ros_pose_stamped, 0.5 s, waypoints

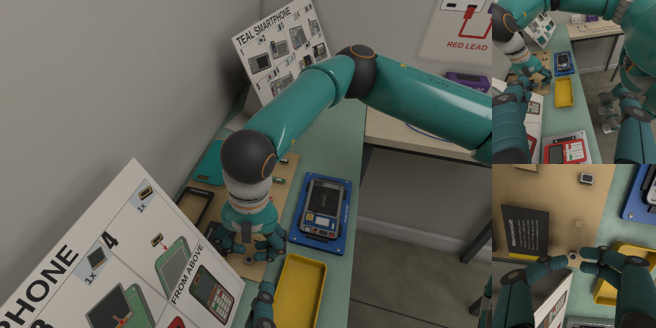R 521 -54 30, -1 0 -100, -98 -20 1, 15, tips 0 -17 130, 12 16 131, -12 15 130. L 388 122 217, -12 -85 -51, -97 20 -11, 126, tips 0 75 145, 12 -74 147, -12 -74 147. Camera 430 236 536, 23 -69 -68, -95 -30 -2
right_pose: {position: {x: 0.5207, y: -0.0540, z: 0.0298}, orientation: {x: 0.773, y: -0.634, z: -0.004, w: 0.001}}
right_gripper: {position: 0.0148}
right_thumb: {thumb_x: 0.0000, thumb_y: -0.0166, thumb_z: 0.1297}
right_index: {index_x: 0.0115, index_y: 0.0155, index_z: 0.1307}
right_middle: {middle_x: -0.0115, middle_y: 0.0152, middle_z: 0.1305}
left_pose: {position: {x: 0.3876, y: 0.1223, z: 0.2168}, orientation: {x: 0.526, y: -0.690, z: 0.350, w: 0.353}}
left_gripper: {position: 0.1261}
left_thumb: {thumb_x: 0.0000, thumb_y: 0.0752, thumb_z: 0.1454}
left_index: {index_x: 0.0115, index_y: -0.0741, index_z: 0.1465}
left_middle: {middle_x: -0.0115, middle_y: -0.0741, middle_z: 0.1465}

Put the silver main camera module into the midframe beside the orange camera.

right_pose: {position: {x: 0.5226, y: -0.0528, z: 0.0146}, orientation: {x: 0.768, y: -0.640, z: -0.003, w: -0.003}}
right_thumb: {thumb_x: 0.0000, thumb_y: -0.0164, thumb_z: 0.1290}
right_index: {index_x: 0.0115, index_y: 0.0160, index_z: 0.1306}
right_middle: {middle_x: -0.0115, middle_y: 0.0153, middle_z: 0.1304}
left_pose: {position: {x: 0.3874, y: 0.1221, z: 0.2167}, orientation: {x: 0.526, y: -0.690, z: 0.350, w: 0.353}}
